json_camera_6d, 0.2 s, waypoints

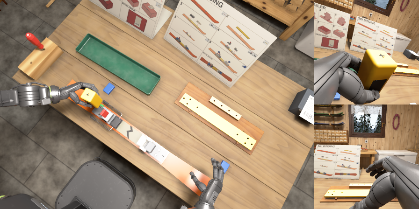R 157 218 717, -20 -57 80, 79 -57 -21, 75, tips 13 -4 104, 18 83 105, 3 84 105, -10 84 102, -23 82 89. L -240 -20 784, 74 51 43, -46 86 -23, 36, tips 14 -15 104, 18 -63 105, 4 -64 105, -11 -64 103, -24 -59 92. Base. Camera 972, 2 -23 -97
{"right": {"position": [0.157, 0.218, 0.717], "rotation": [-0.581, -0.588, -0.563, 0.790, -0.575, -0.215], "gripper": 0.075, "thumb": [0.013, -0.004, 0.104], "index": [0.018, 0.083, 0.105], "middle": [0.003, 0.084, 0.105], "ring": [-0.010, 0.084, 0.102], "little": [-0.023, 0.082, 0.089]}, "left": {"position": [-0.240, -0.020, 0.784], "rotation": [0.487, 0.025, -0.873, -0.460, 0.857, -0.231], "gripper": 0.036, "thumb": [0.014, -0.015, 0.104], "index": [0.018, -0.063, 0.105], "middle": [0.004, -0.064, 0.105], "ring": [-0.011, -0.064, 0.103], "little": [-0.024, -0.059, 0.092]}, "base": [0.000, 0.000, 0.000]}

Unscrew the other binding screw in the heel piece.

{"right": {"position": [0.157, 0.218, 0.718], "rotation": [-0.581, -0.587, -0.563, 0.790, -0.574, -0.215], "gripper": 0.075, "thumb": [0.013, -0.003, 0.104], "index": [0.018, 0.083, 0.105], "middle": [0.003, 0.083, 0.105], "ring": [-0.011, 0.084, 0.102], "little": [-0.023, 0.084, 0.089]}, "left": {"position": [-0.240, -0.019, 0.785], "rotation": [0.487, 0.025, -0.873, -0.459, 0.858, -0.231], "gripper": 0.021, "thumb": [0.014, -0.046, 0.095], "index": [0.017, -0.044, 0.100], "middle": [0.004, -0.055, 0.103], "ring": [-0.010, -0.059, 0.102], "little": [-0.023, -0.058, 0.092]}, "base": [0.000, 0.000, 0.000]}
